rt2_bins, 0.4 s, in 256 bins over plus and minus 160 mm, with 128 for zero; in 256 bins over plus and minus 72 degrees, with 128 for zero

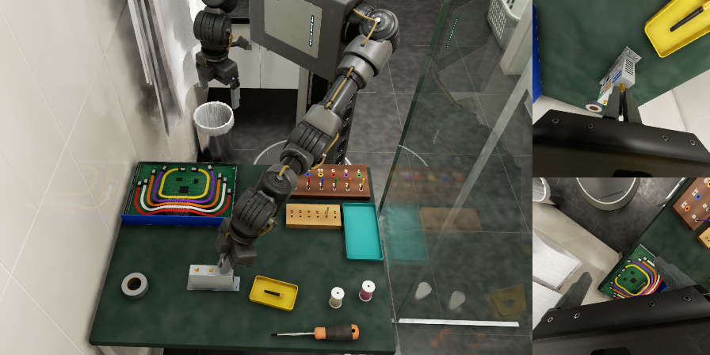R 456 12 236, 0 0 -100, 0 100 0, 110. L 778 331 92, 34 -19 -92, 48 88 0, 8. Camera 1111 762 1077, -47 -42 -77, -66 75 0

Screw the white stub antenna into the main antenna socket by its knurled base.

0 128 128 128 128 128 128 0 127 128 128 128 129 92 255
